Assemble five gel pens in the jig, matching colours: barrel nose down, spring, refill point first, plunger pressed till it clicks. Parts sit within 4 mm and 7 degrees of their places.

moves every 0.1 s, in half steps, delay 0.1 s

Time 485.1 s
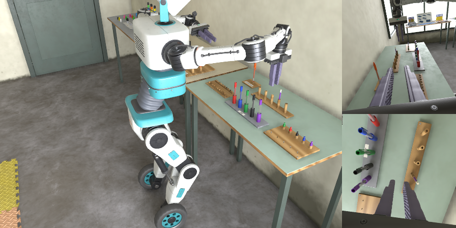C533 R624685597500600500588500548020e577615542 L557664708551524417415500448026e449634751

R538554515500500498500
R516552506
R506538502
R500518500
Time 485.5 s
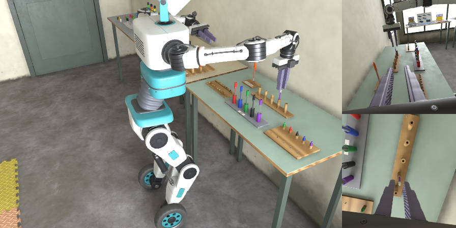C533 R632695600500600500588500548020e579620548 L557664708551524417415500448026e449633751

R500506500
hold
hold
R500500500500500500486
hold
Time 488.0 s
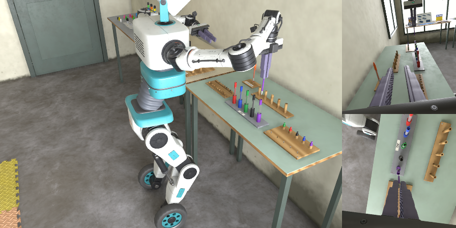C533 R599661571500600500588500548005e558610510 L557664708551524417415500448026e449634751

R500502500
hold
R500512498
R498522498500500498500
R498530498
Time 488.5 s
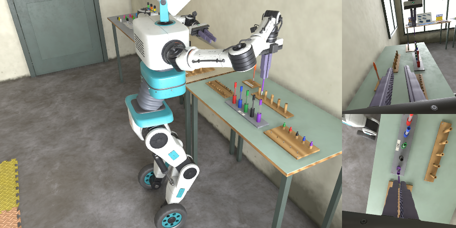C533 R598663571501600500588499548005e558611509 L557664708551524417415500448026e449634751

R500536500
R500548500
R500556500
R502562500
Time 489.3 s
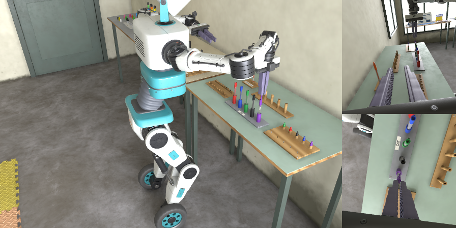C533 R598685571501600500588499548005e558618507 L557664708551524417415500448026e449634751

R500522500e502504502
R500510500
R500502502
hold
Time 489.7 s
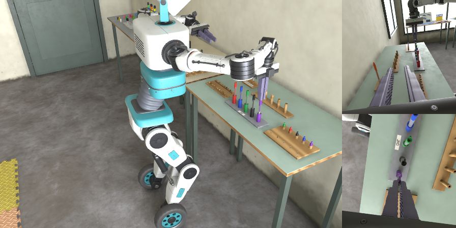C533 R598689571501600500588499548005e558618507 L557664708551524417415500448026e449634751

hold
R500500500500500500515
hold
hold
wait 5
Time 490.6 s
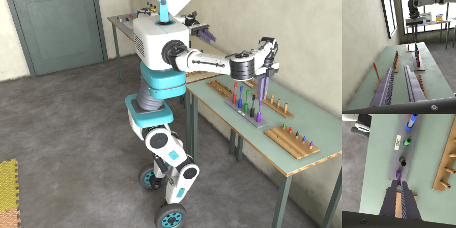C533 R598689571501600500588499548020e558618507 L557664708551524417415500448026e449634751

R502496498
R510480492
R524464480
R553470451
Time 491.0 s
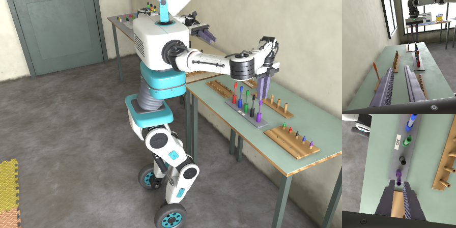C533 R600686569501600500588499548020e557618507 L557664708551524417415500448026e449634751

R581490427
R593516417
R591540419500498500500e514510512
R577572431e520514518
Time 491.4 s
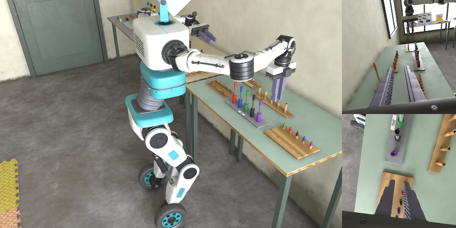C533 R617686554500600500588499548020e559619508 L557664708551524417415500448026e449634751

R561596447e522524520
R538604467e518530516
R518596484e516528514
R508574494500500498500
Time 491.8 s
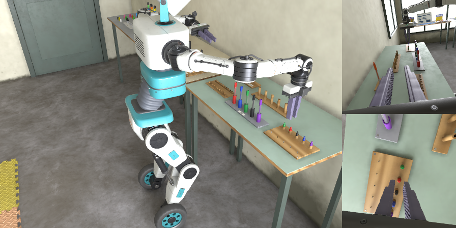C533 R628706544500600500587500549020e563625512 L557664708551524417415500448026e449634751

R502548498
R500524500
hold
hold
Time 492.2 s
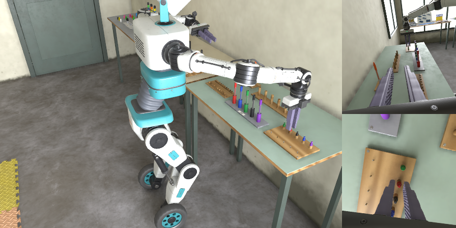C533 R629715544500600500587499549020e563627512 L557664708551524417415500448026e449634751

hold
R500500500500500500480
hold
hold
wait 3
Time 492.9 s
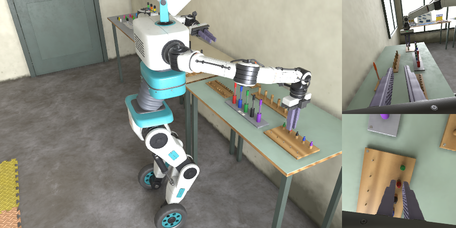C533 R629715544501600500587499549006e563627512 L557664708551524417415500448026e449634751

R500496500
R500474500
R498446504
R488416518
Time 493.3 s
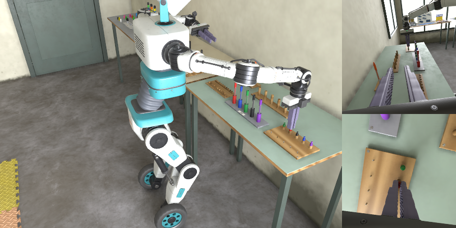C533 R629709544501600501587499549006e562625511 L557664708551524417415500448026e449634751

R474398536
R459400559e492462496
R445416577
R435436589
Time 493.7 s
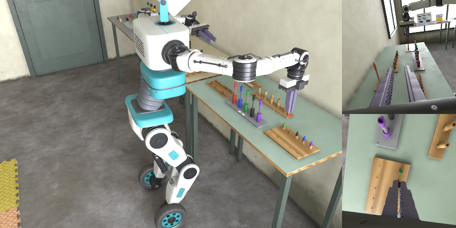C533 R622690554501600500587499549006e560618510 L557664708551524417415500448026e449634751

R431452597
R429464603
R427472605e523470538
R427478605
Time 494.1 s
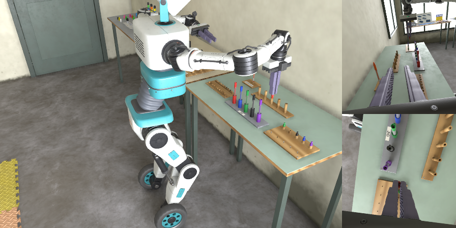C533 R607680575501600500587499549006e563613515 L557664708551524417415500448026e449634751

R425484605
R425490607
R425494607
R427496603e529476576
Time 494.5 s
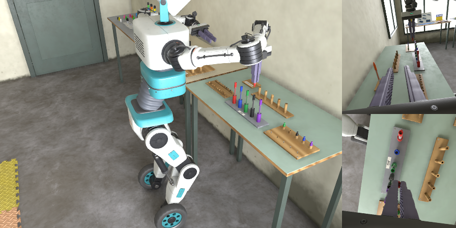C533 R591677598501600500587499549006e570608528 L557664707551524417415500448026e449634751

R435498593e523474578
R449500571e515482562
R467500548502500502500e509488542
R484500524e504496520
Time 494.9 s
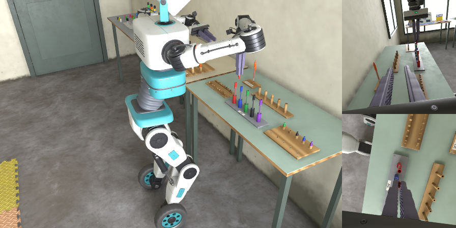C533 R577676617500600500587500549006e574604542 L557664708551524417415500448026e449634751

hold
hold
hold
R500512500
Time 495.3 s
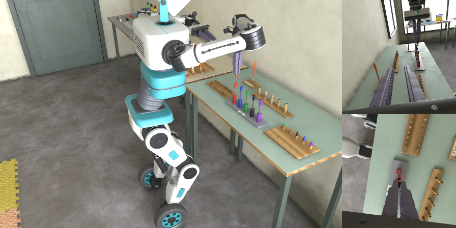C533 R576676618500600500587500549006e574604543 L557664708551524417415500448026e449634751

R500526500
R500532500
R502528500
R500524500
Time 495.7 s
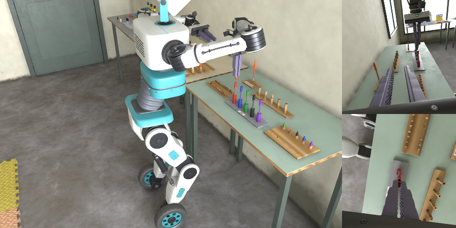C533 R576682618500600500587500549006e575606543 L557664708551524417415500448026e449634751

R500520500
R500516500
R500516500
R500516500
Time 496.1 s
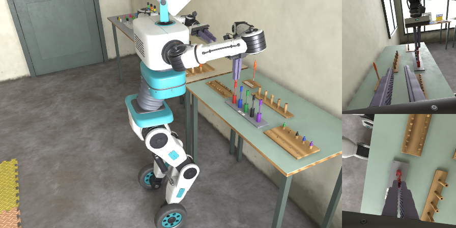C533 R576686618500600500587500549006e575608543 L557664708551524417415500448026e449634751

R500518500
R500520498
R498526496
R498528496
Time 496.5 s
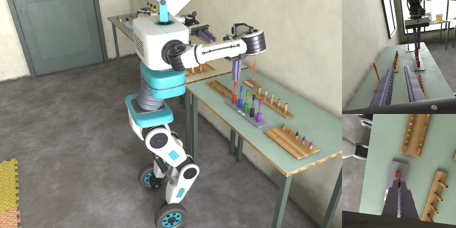C533 R577687618501600501587499549006e576609543 L556664708551524417415500448026e449634751

hold
hold
hold
R500510494
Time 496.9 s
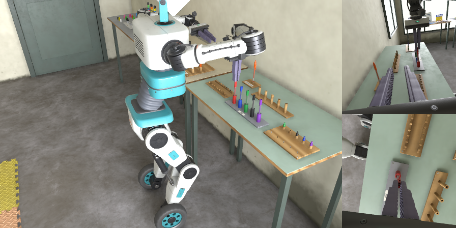C533 R576687618501600501587499549006e576609543 L556664708551524417415500448026e449634751

R500500494498500502514
R500498496
hold
hold
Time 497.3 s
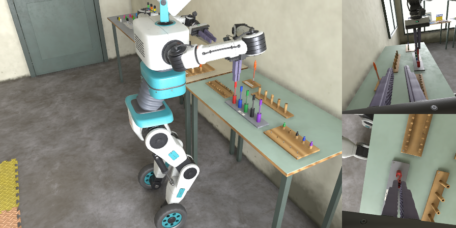C533 R576687618500600501587500549012e576609543 L557664708551524417415500448026e449634751

R500498500
hold
R500496502
R500476500
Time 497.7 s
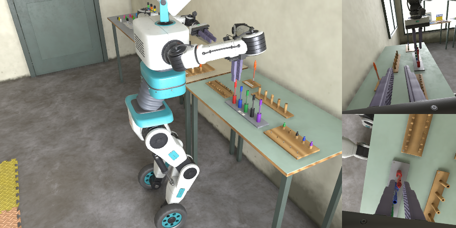C533 R576686618500600500587500549020e576609543 L557664708551524417415500448026e449634751

R504452496
R518440476e486476476
R533442450e479480454
R549464421e475498432
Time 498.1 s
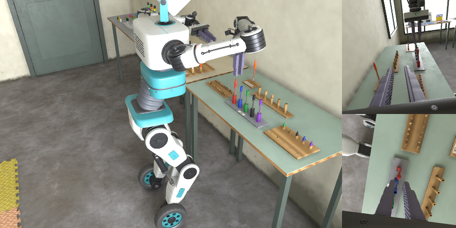C533 R582674610500600501587499549020e572605537 L556664708551524417415500448026e449634751

R563490403e473518422
R569502395e469524422
R569506395
R569506395
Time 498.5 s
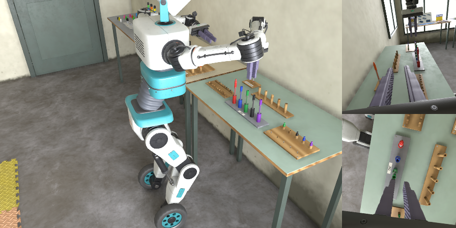C533 R595674590500600501587500549020e566609520 L557664708551524417415500448026e449634751

R569510395
R569514395
R567518397e478516468
R567522397e482510476
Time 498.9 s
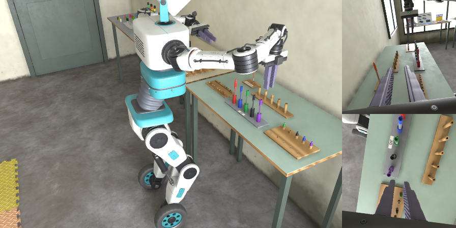C533 R610677567499600501587500549020e560615511 L557664708551524417415500448026e449634751

R569524399
R567532399
R565540401
R563550405
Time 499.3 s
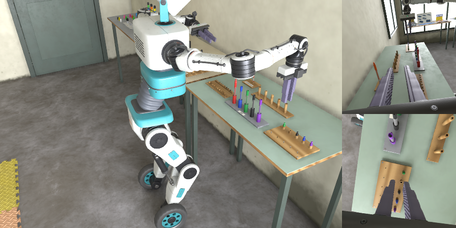C533 R626685542499600501587500549020e559618508 L557664708551524417415500448026e449634751

R561562411
R555578423
R545590439e522524524
R529590460
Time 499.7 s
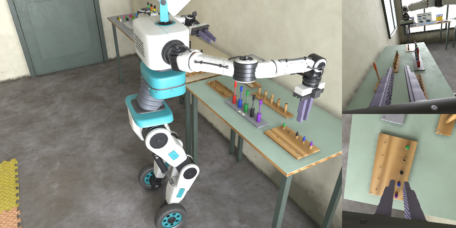C533 R635700528499600501587501549020e563624512 L557664708551524417415500448026e449634751

R518582480
R510564494
R504542500
R502520504
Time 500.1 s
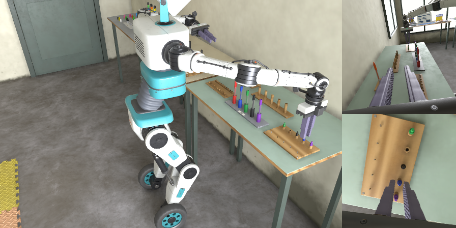C533 R638715524500600500587500549020e565629515 L557664708551524417415500448026e449634751

hold
R500500502
hold
R500500500500500500480
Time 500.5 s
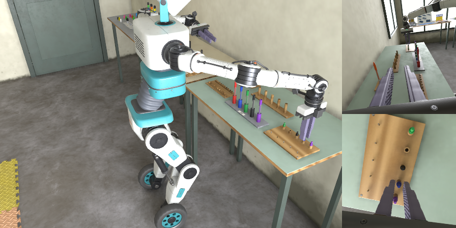C533 R638715525500600500587500549020e565630515 L557664708551524417415500448026e449634751

hold
hold
hold
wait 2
R500496500
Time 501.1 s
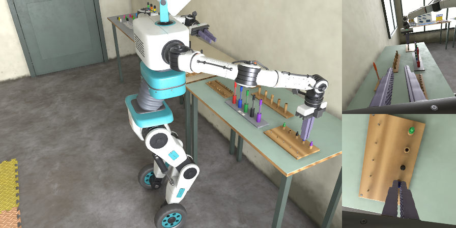C533 R638715525500600500587500549006e565630515 L557664708551524417415500448026e449634751

R500476500
R498450502
R488422516
R476404532e478456478
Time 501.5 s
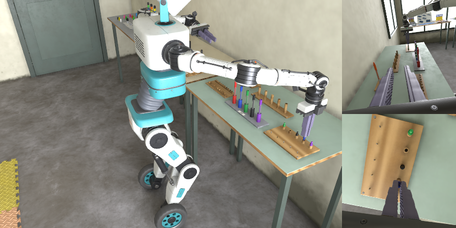C533 R637707525500600500587500549006e563626513 L557664708551524417415500448026e449634751

R463406555e478460478
R451418571e478472480
R443436585e484480486
R437450593e492484494
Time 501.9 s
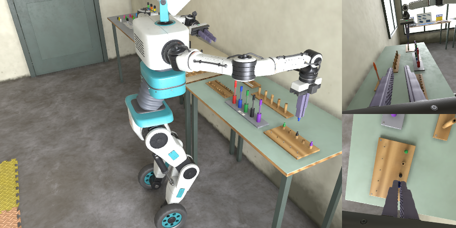C533 R629688538501600500587499549006e559619508 L557664708551524417415500448026e449634751

R433462597e498488500
R431470599e502484506
R431478601
R431482603
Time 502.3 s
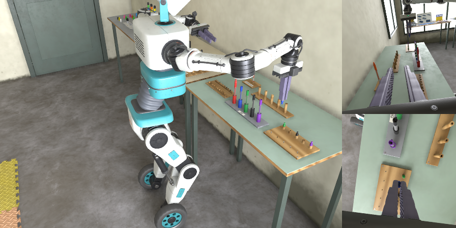C533 R614680559501600500587499549006e559616509 L557664708551524417415500448026e450634751

R431488603
R429490603
R429494605e529474546
R431496603
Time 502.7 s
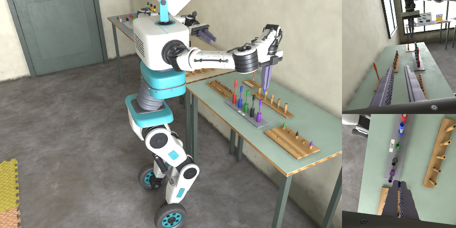C533 R599677582501600500587500549006e564611517 L557664708551524417415500448026e449634751

R433498597
R439500589
R455500567
R471500544
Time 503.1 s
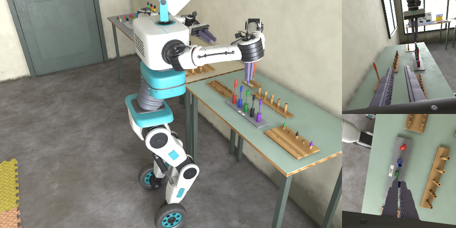C533 R585676602500600500587500549006e570607529 L557664708551524417415500448026e449633751

R484502522
hold
hold
hold
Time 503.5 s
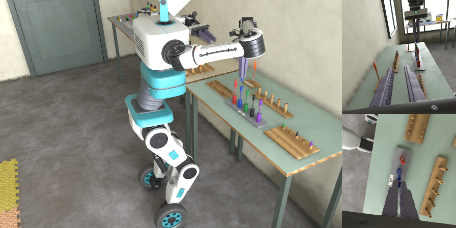C533 R582677606500600500587500549006e571607531 L557664708551524417415500448026e449633751

R502512500e498494502
R502524500e500500502
R500528500e504510502
R500530500
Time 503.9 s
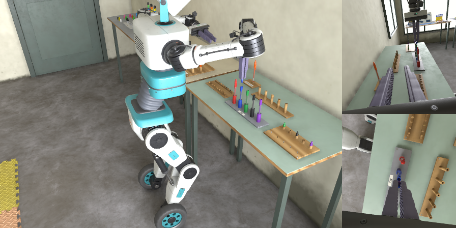C533 R582681606500600500587500549006e571608532 L557664708551524417415500448026e449634751

R502526500
R500520498
R500516500
R500516500
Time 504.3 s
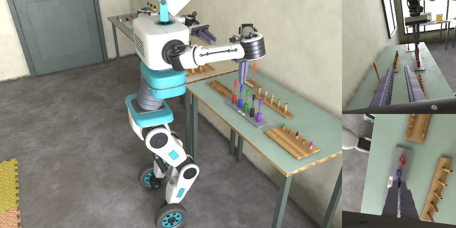C533 R582685606500600500587500549006e572610532 L557664708551524417415500448026e449633751

R498516500
R498516500
R500520498
R500526498
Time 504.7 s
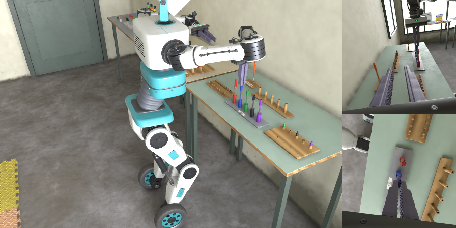C533 R582687606500600501587499549006e572611532 L556664708551524417415500448026e449633751

R500526498
R498526496
hold
hold
R498512494
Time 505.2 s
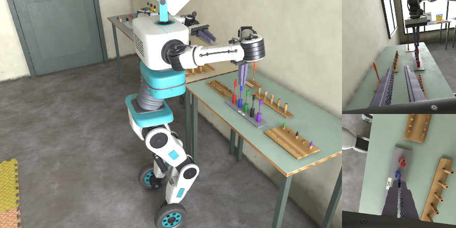C533 R582687607501600501587499549006e572611532 L556664708551524417415500448026e450633751

R498500494498502502514
R500498498
hold
R500498500
